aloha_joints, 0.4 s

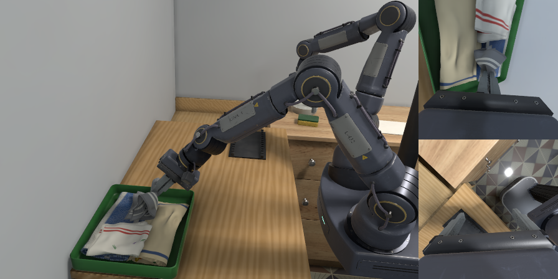R joints 29 -13 -13 117 -20 63 -90, 225 -441 154, 0 0 -100, -81 58 0, 110. L joints -26 46 -21 89 -51 16 -34, 661 125 90, 65 3 -76, 76 3 65, 3. Torso joints 485. Base. Camera 418 987 706, 10 -88 -46, -99 -13 2
[-0.454, 0.800, -0.361, 1.547, -0.884, 0.283, -0.591, 0.03, 0.506, -0.225, -0.227, 2.039, -0.343, 1.103, -1.563, 1.00, 0.485, 0.000, 0.000, 0.000]

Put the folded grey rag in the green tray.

[-0.494, 0.818, -0.414, 1.586, -0.895, 0.255, -0.531, 0.00, 0.506, -0.225, -0.227, 2.038, -0.343, 1.102, -1.563, 1.00, 0.485, 0.000, 0.000, 0.000]
